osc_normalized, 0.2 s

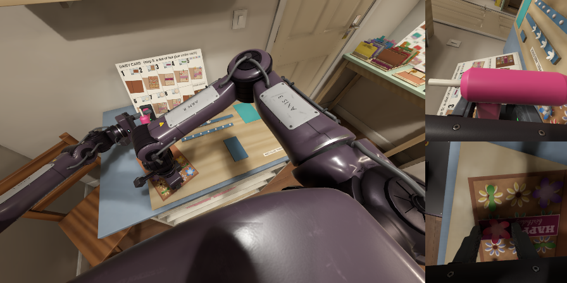R 364 41 29, 0 0 -100, 94 33 0, 44. L 641 55 143, 39 -91 -11, -21 3 -98, 48. Base. Head -23 55. Camera 123 -26 599, 53 -22 -82, -38 -92 0

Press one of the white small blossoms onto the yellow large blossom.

[0.013, -0.010, 0.076, 0.000, 0.000, 0.000, 0.36, 0.000, 0.000, 0.000, 0.000, 0.000, 0.000, 0.14, 0.000, 0.000, 0.000, 0.000, 0.000]
